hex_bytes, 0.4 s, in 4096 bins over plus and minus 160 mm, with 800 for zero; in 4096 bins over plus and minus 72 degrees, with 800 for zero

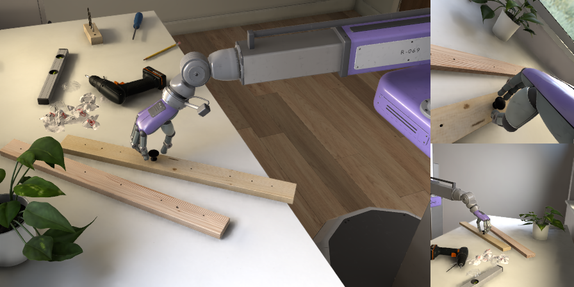R -112 797 931, 0 100 1, -91 1 -42, 31, tips 15 24 122, 21 71 123, 4 71 123, -13 72 120, -27 73 108. Camera 842, 3 63 77, 100 -5 0

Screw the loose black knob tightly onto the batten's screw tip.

7F17EF8017FE7FB2E9A7F80080080080080E7F98008008008008008007FF80D800
